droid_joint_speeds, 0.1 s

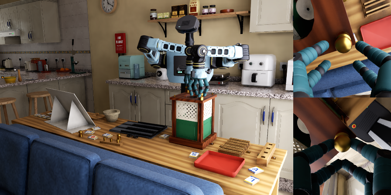R joints 118 4 -99 101 -63 79 60, 336 74 298, 0 0 -100, -86 -52 1, 18, tips 18 -17 130, 19 18 131, -19 4 126, -19 -5 126. L joints 105 31 -98 75 102 -93 -81, 554 164 301, 0 0 -100, 57 82 0, 40, tips 19 28 131, 19 -28 131, -19 -27 131, -19 27 131. Torso joints 719. Base. Camera 1861 415 556, -90 -38 -20, -38 92 -2

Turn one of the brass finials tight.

[0.02, 0.01, -0.02, -0.03, 0.04, -0.02, 0.24, 0.97, 0.000, 0.000, 0.000, 0.000, 0.000, 0.000, 0.000, 0.000, 0.000, 0.000, 0.000, 0.000, 0.00, 0.00, 0.00, 0.00, 0.00, 0.00, 0.00, 0.64, 0.000, 0.000, 0.000, 0.000, 0.000, 0.000, 0.000, 0.000, 0.000, 0.000, 0.000, 0.000, 0.000, 0.000, 0.000, 0.00]
